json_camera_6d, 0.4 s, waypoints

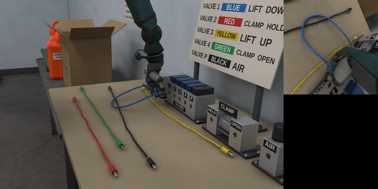R 75 7 1126, 41 89 -18, -29 32 90, 2, tips 18 35 106, 20 58 107, 7 45 62. Base. Camera 406, 1 -95 -32
{"arm": {"position": [0.075, 0.007, 1.126], "rotation": [-0.865, 0.320, -0.386, -0.286, 0.319, 0.904], "gripper": 0.002, "thumb": [0.018, 0.035, 0.106], "index": [0.020, 0.058, 0.107], "middle": [0.007, 0.045, 0.062]}, "base": [0.000, 0.000, 0.000]}

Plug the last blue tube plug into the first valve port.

{"arm": {"position": [0.079, 0.006, 1.127], "rotation": [-0.887, 0.334, -0.319, -0.223, 0.297, 0.929], "gripper": 0.000, "thumb": [0.019, 0.043, 0.103], "index": [0.021, 0.050, 0.101], "middle": [0.007, 0.046, 0.062]}, "base": [0.000, 0.000, 0.000]}
